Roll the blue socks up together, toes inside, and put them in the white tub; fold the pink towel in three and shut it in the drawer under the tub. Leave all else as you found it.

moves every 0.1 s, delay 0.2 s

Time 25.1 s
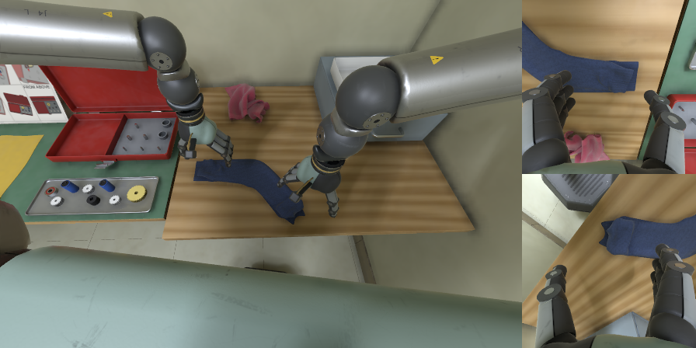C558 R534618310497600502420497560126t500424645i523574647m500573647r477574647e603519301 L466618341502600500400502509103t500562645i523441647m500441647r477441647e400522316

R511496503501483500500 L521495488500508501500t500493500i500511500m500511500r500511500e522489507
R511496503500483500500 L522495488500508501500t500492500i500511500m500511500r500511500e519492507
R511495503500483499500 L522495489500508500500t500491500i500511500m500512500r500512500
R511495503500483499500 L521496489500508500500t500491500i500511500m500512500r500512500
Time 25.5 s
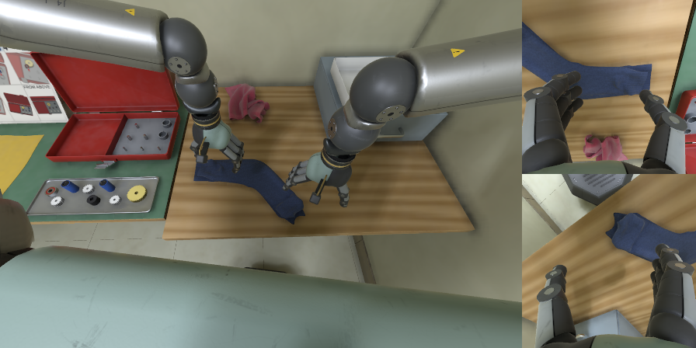C558 R539617312497600502407497537126t500424645i523574647m500573647r477574647e608518297 L475616336501600500402501522083t500555646i523454647m500455647r477455647e409517318

R510495503500483500500 L521497489500508500500t500490500i500512500m500512500r500512500
R510495504500483500500 L522498489500509500500t500490500i500512500m500512500r500512500
R510496504501483499500 L521499489500508501500t500490500i500507500m500505500r500505500
R511495504501483499500 L521501489501508501500t500491500i500506500m500506500r500505500
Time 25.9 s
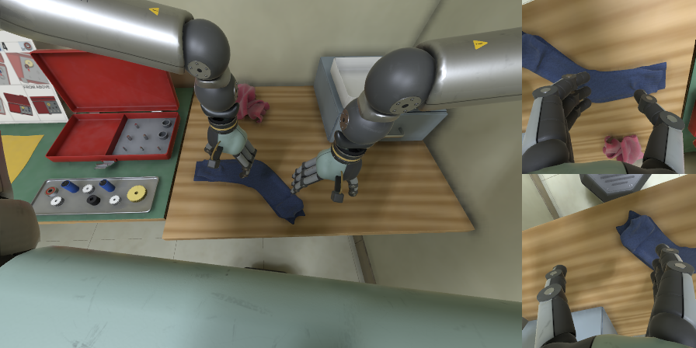C558 R543615313498600501401497515126t500424645i523574647m500573647r477574647e611517295 L484615332501600500405501532062t500547646i523466647m500467647r477467647e415516320

R511495503500483499500e506496493 L520502489501509500500t500490500r500503500
R510495503500483499500e506494493 L520503488500509500500t500489500i500503500r500503500
R510495503500483500500 L520505488500509501500t500496498i500503499m500503499r500503499
R510495503501483500500 L521506489501509501500t500486496i500508498m500507498r500508498
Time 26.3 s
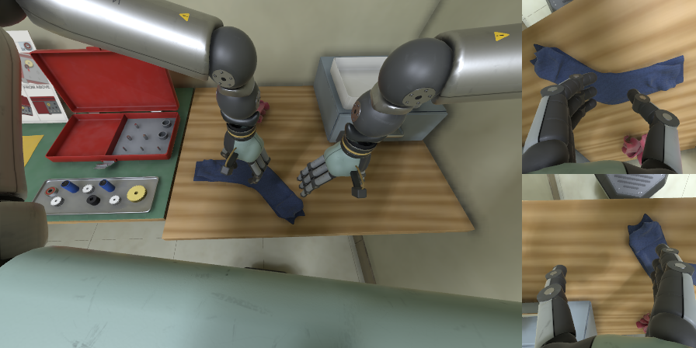C558 R548613315498600501401498485126t500424645i523574647m500573647r477574647e614516291 L494615327500600500411500546042t500535646i523475647m500475647r477475647e427515324

R510496503501483499500 L521507489501509500500t500496500i500501500m500500499r500501500e525501503
R510496503500483499500 L520507489501509500500t500497500i500501500m500501500r500501500
R510495504500483499500 L519507489501509500500t500500501i500497501m500497501r500497501
R510495504500483499500 L520508489500509500500
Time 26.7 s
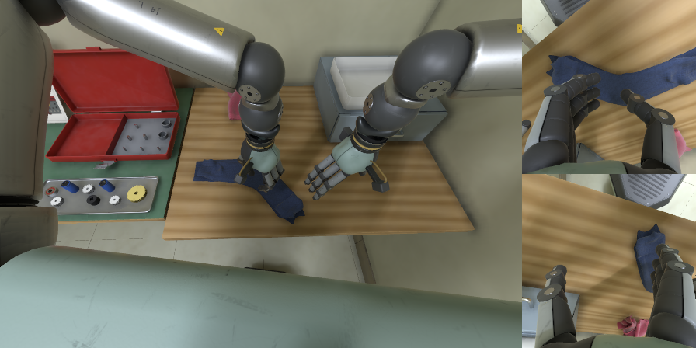C558 R552612317498600501407498463126t500424645i523574647m500573647r477574647e616515288 L502618323499600501417498556028t500525644i523480646m500480646r477479646e436515325

R510495503500483499500 L520508489500509501500i500498500
R510495503500483500500 L520508489501509501500m500499500
R510495503501483500500e504496493 L520507489501509500500i500499500m500499500r500499500
R510495503501483499500 L519508489501509500500
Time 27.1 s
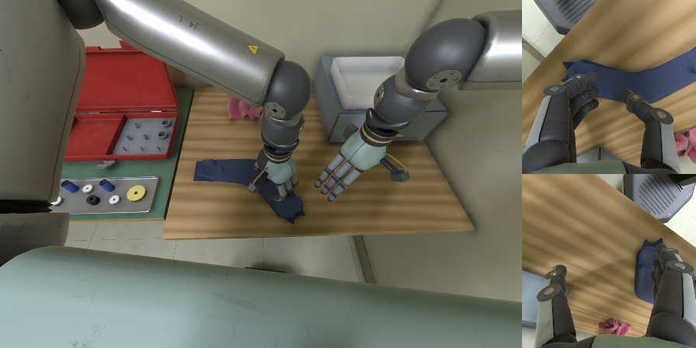C558 R557610319499600500420499440126t500424645i523574647m500573647r477574647e619515285 L511622318498600502426497567031t500526645i523477647m500477646r477477647e447517326

R509495503500483499500 L518508490501509500500
R509495503500483499500 L516509491500509500500
R509495504500483499500 L513511492500507500500
R509495504500483499500 L509514493500504500500e517507498
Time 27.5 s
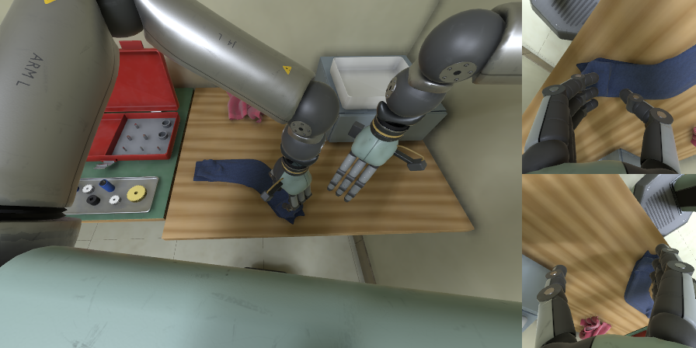C558 R562608321499600500438499421126t500424645i523574647m500573647r477574647e621513283 L520626314497600504436495577031t500525645i523476647m500476646r477476647e458519325

R509495503500483499500 L506516496
R510495503501483500500 L502517498
R509495503501483500500 L500518498
R509495503500483499500 L499519499501500500500e504520504
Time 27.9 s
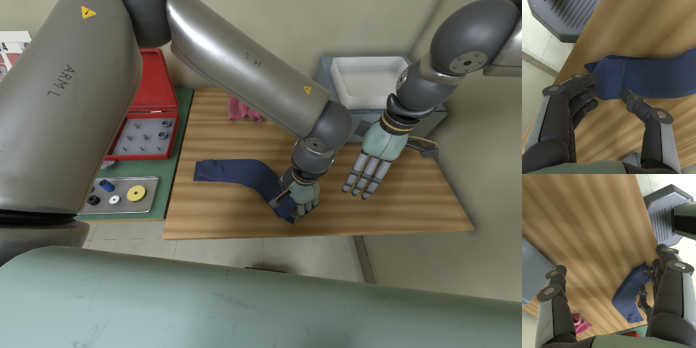C558 R567606323500600500464500407126t500424645i523574647m500573647r477574647e623513279 L525633311497600504442495581031t500525645i523476647m500476646r477476647e465524325

R507496502500487499500 L499515500e502517504
R503498501
hold
R499499499500500500500
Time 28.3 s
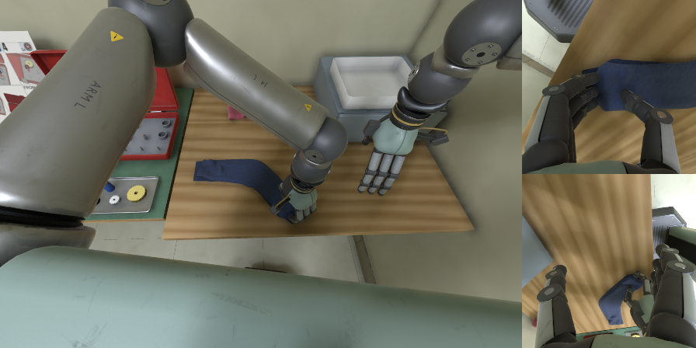C558 R571605324500600500485500401126t500424645i523574647m500573647r477574647e624513278 L525640311497600504442495581031t500525645i523477646m500477646r477476647e467530326

hold
Li500498501
Lm500499501
hold
R498499500
hold
R498499500 Li500497501m500498501
hold
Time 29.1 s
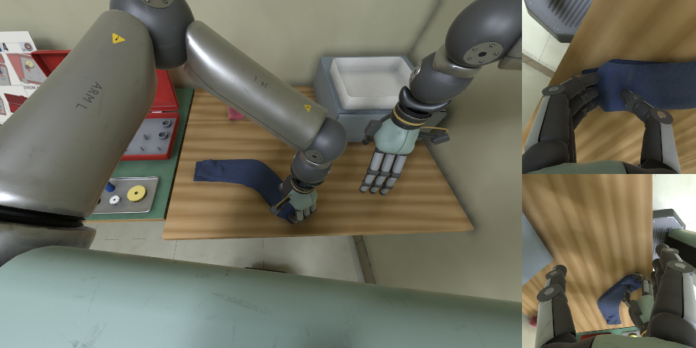C558 R571605324500600500485500401126t500424645i523574647m500573647r477574647e624513278 L525640311497600504442495581031t500525645i523477646m500477646r477476647e467530326

hold
Lt500492500i500509500m500509500r500509500
Lt500480497i500509501m500514497r500510501
Lt500479497i500509501m500515497r500510501
Li500508500m500514496r500509500
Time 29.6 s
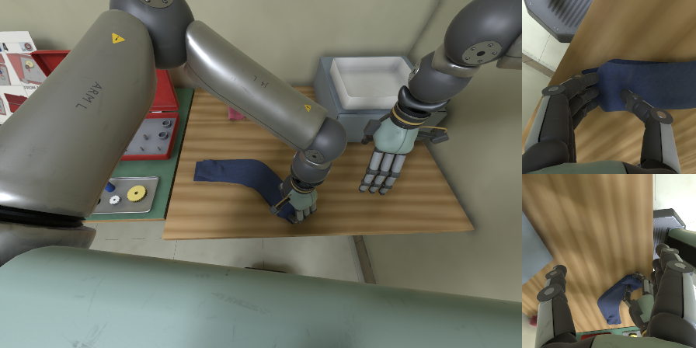C558 R570605324500600500485500401126t500424645i523574647m500573647r477574647e624513278 L526640311497600504442495581025t500522645i523480646m500480647r477480647e467530326

Lt500491498m500512497r500506499
L498501499
hold
hold
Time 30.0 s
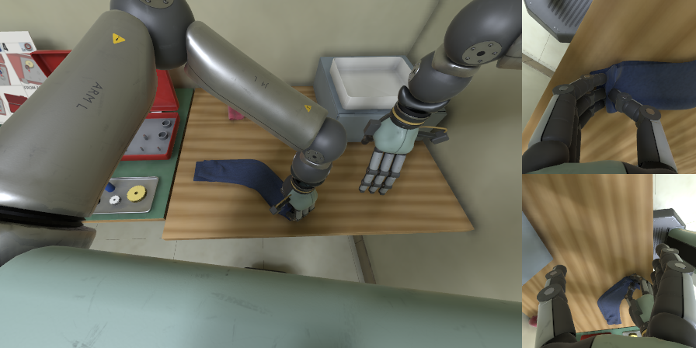C558 R570605324499600500485500401126t500424645i523574647m500573647r477574647e624513278 L525640311497600504442495581000t500508643i523489646m500490645r477489647e467530326

hold
L494484507497500498500
L488469514494500496500
L482468521493500495500
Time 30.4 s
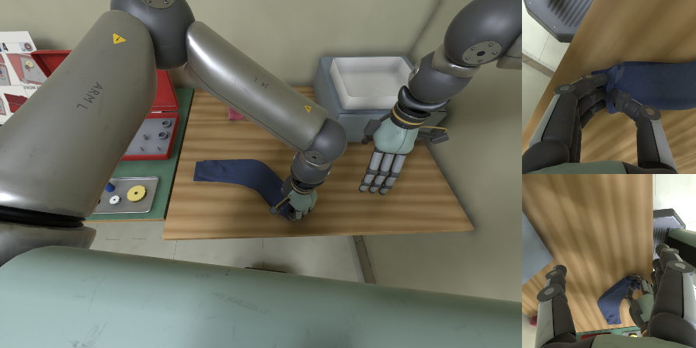C558 R570605324499600500485500401126t500424645i523574647m500573647r477574647e623513278 L524638312498600502442497581000t500508644i523490646m500491645r477490647e464529327

R498499499 L479475525493500495500
L477486529493500495500
L477497531494500495500
L477507531495500496500
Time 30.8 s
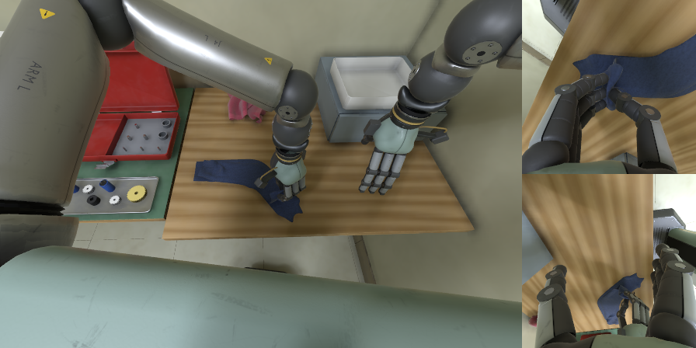C558 R570605324500600500485500401126t500424645i523574647m500573647r477574647e624513278 L518627321505600493442508581000t500508644i523490646m500491645r477490647e449524328

L477514529496500497500e479509501
L479518526
L483516521
L490509511500500500500
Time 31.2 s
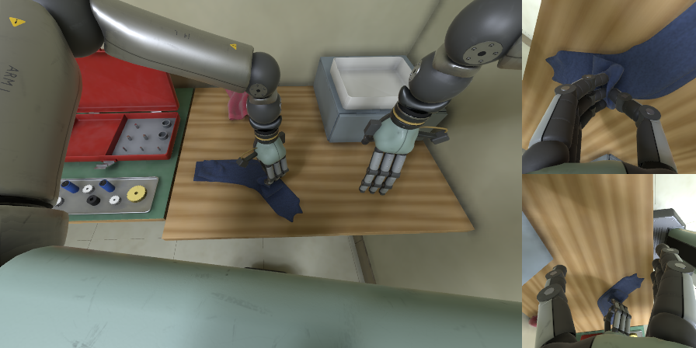C558 R571605324500600500485500401126t500424645i523574647m500573647r477574647e624513278 L507632336510598486443517580000t500508644i523490646m500491645r477490647e434528329

hold
L499500499
hold
hold
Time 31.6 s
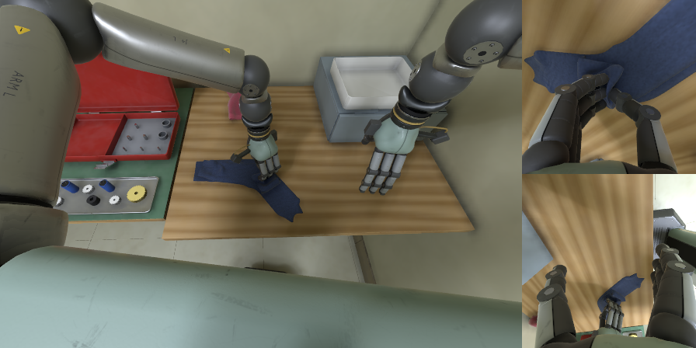C558 R571605324500600500485500401126t500424645i523574647m500573647r477574647e624513278 L505635339510598486443518580000t500508644i523490646m500491645r477490647e433529329

hold
hold
L498500500
hold
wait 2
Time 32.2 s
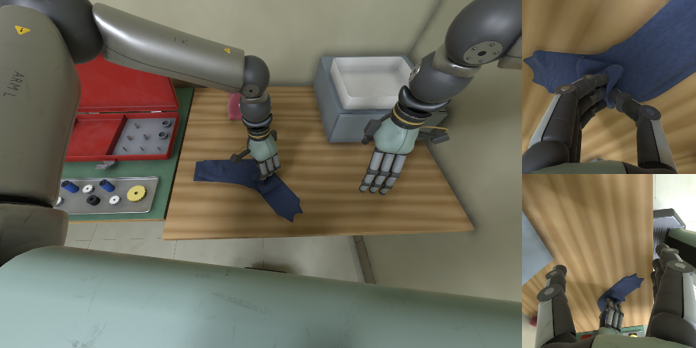C558 R571605324500600500485500401126t500424645i523574647m500573647r477574647e624513278 L505635340510598486443517580000t500508644i523490646m500491645r477490647e433529329

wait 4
Lt500508501i500496500m500495501r500496500
Lt500513501i500493500m500490501r500493500
Lt500519501i500490500m500485501r500490500
Lt500513501i500490500r500490500
Lt500507500m500494500
Lt500502500
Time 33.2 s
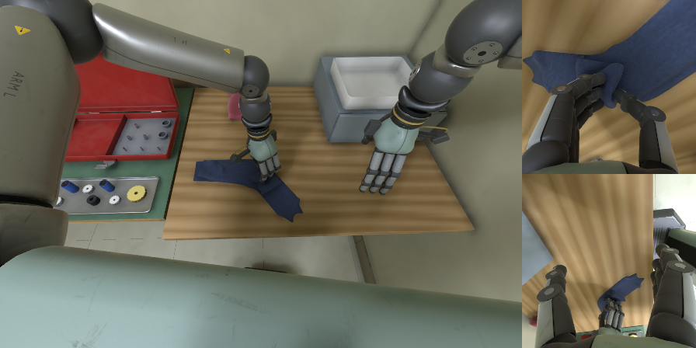C558 R571605324500600500485500401126t500424645i523574647m500573647r477574647e624513278 L505635340510598486443517580023t500521645i523483646m500480646r477483647e433529329

Lr500498500
hold
hold
L498489500
L497480501
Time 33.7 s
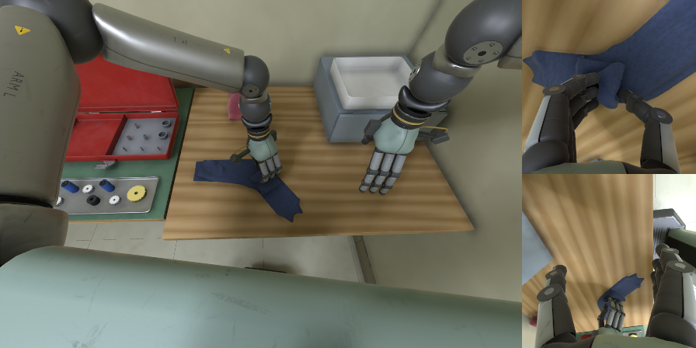C558 R571605324500600500485500401126t500424645i523574647m500573647r477574647e624513278 L505635340510598486443517580031t500525645i523477646m500477646r477477647e433529329

L497475502
L498474502
L498467502
L499463500e497478492
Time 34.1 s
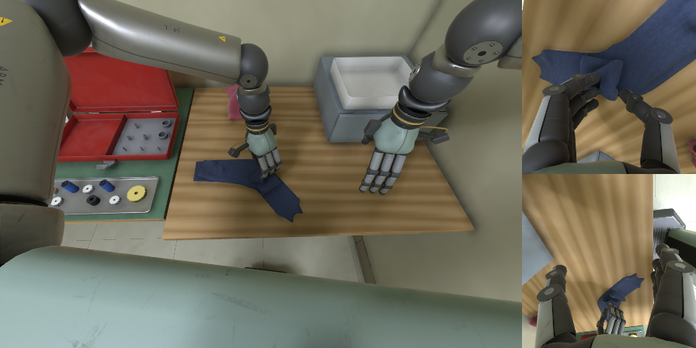C558 R571605324500600500485500401126t500424645i523574647m500573647r477574647e624513278 L504627340510598486443517580031t500525645i523477646m500477646r477477647e431524327

L499475499
L499491499
hold
hold
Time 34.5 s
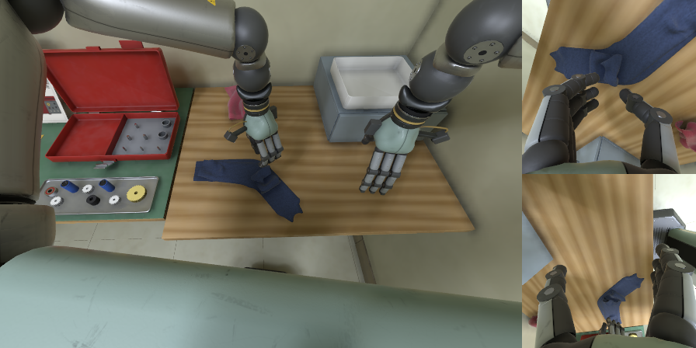C558 R571604324500600500485500401126t500424645i523574647m500573647r477574647e624513278 L503615341510598486443517580031t500525645i523477646m500477646r477477647e430517325

hold
hold
L511506483503500502500i500499500m500499500r500499500
L522513468506500504500
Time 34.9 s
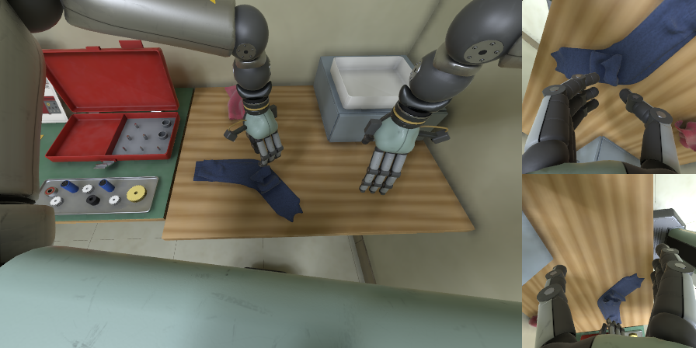C558 R571604324500600500485500401126t500424645i523574647m500573647r477574647e624512278 L503615341510598486443517580031t500525645i523477646m500477646r477477647e430517325

L526516462507500505500
L526515462507499505500
L525515464507499504500
L523516466507500504500e546504498
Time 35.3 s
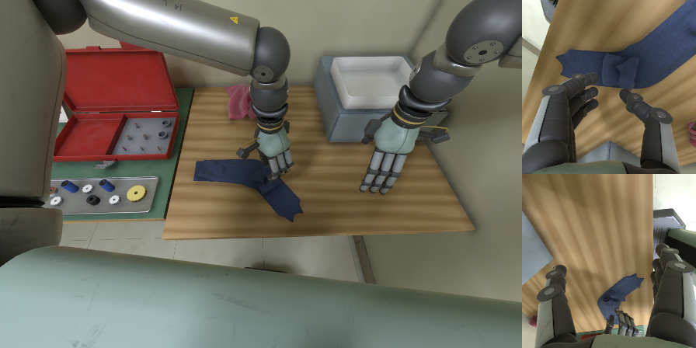C558 R571604324500600500485500401126t500424645i523574647m500573647r477574647e624512278 L511620330505600492442509581031t500525645i523476646m500476646r477476647e439519326

L519517471505500504500
L514518477504500503500
L508520486
L503521494
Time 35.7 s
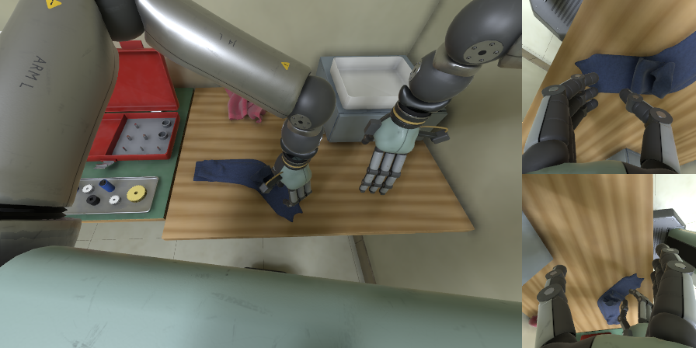C558 R570604324499600500485500401126t500424645i523574647m500573647r477574647e624513278 L522629315497600503441496581032t500525645i523476646m500476646r477476647e461522326

L500523498
L499521499
L499512498
hold
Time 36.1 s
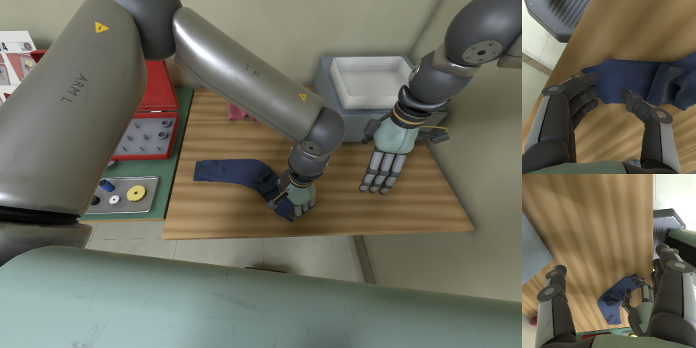C558 R570604324500600500485500401126t500424645i523574647m500573647r477574647e624512278 L524638312497600504441495580032t500525645i523476646m500476646r477476647e465529327

hold
Lm500499501r500498501
Lt500490500i500510501m500509501r500510501
Lt500479497i500509501m500513498r500509501
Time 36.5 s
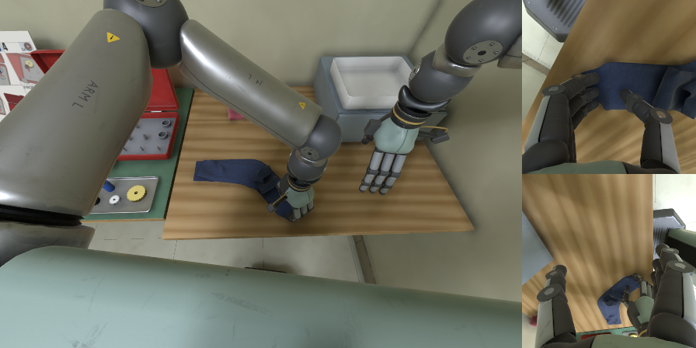C558 R570604324500600500485500401126t500424645i523574647m500573647r477574647e624513278 L524640312497600504441495580031t500525645i523477646m500477646r477477646e465530327

L498501500t500479496i500510500m500514497r500510500
Li500507500m500515496r500507500
Lm500512497
hold
